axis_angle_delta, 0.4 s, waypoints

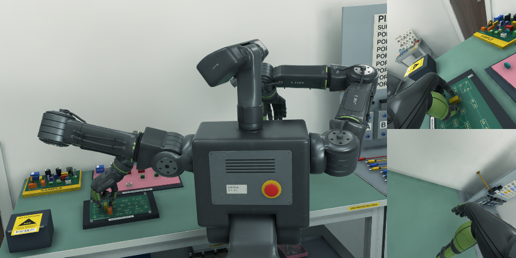R 459 -38 1053, 0 0 -100, 97 -26 0, 96, tips 15 -12 123, 21 106 124, 4 106 125, -13 107 122, -28 104 102. L 243 505 857, 10 8 -99, 38 -92 -3, 11, tips 15 -28 124, 15 -65 126, 7 -44 72, -9 -41 64, -21 -39 58. Base. Camera -1153 -55 1559, 94 16 -30, 15 -99 -7

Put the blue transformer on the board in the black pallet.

right position: 0.0 0.0 0.0
left position: 3.9 1.6 3.7; rotation: -0.06 0.06 -1.00 11.0; gripper: 1.0; thumb: 0.0 0.0 0.0; index: 0.0 0.1 0.0; middle: -0.1 0.0 0.3; ring: 0.0 0.0 0.2; little: 0.0 0.0 0.1
base: 0.0 0.0 0.0
